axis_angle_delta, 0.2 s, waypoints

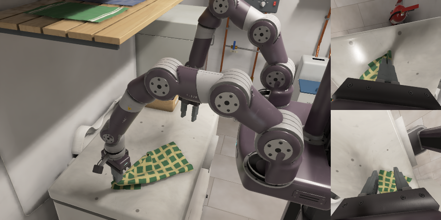R 372 -211 137, 1 8 -100, -95 31 1, 44. L 533 162 68, 4 -7 -100, 94 -35 6, 2. Base. Camera 162 770 812, 26 -80 -54, -95 -32 2

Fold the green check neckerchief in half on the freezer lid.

right position: -0.1 0.6 -0.2; rotation: -0.69 -0.41 -0.60 0.8
left position: 0.9 1.1 -1.1; rotation: 0.08 0.48 -0.87 1.1; gripper: 0.0
base: 0.0 0.0 0.0
